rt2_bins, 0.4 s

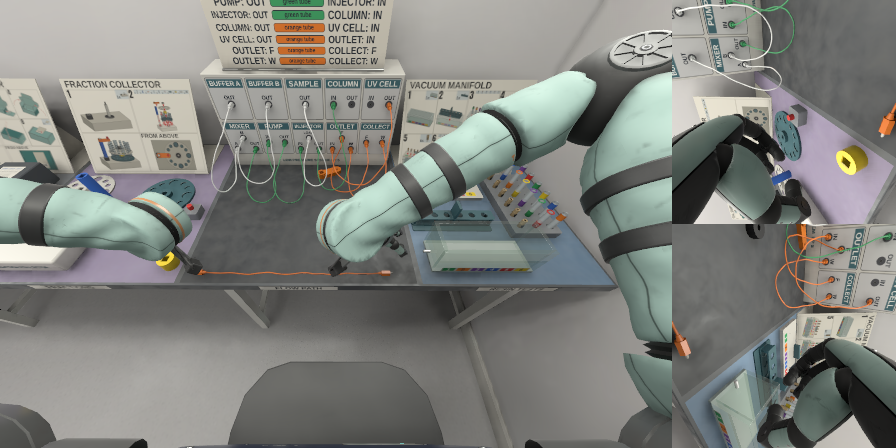R 378 -133 1011, -10 -71 -70, 99 0 -14, 14, tips 14 21 91, 14 58 92, 5 36 63. L 384 361 1010, -9 71 -70, -99 1 14, 14, tips 14 -21 90, 14 -58 91, 5 -37 62. Base. Head 0 46. Camera 123 1 1391, 62 0 -78, 0 -100 0

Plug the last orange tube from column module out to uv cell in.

0 121 126 61 128 128 128 210 128 128 128 128 128 128 128 128 128 120 127 62 128 128 128 212 128 128 128 128 128 128 128 128 128 128 128 128 128 128
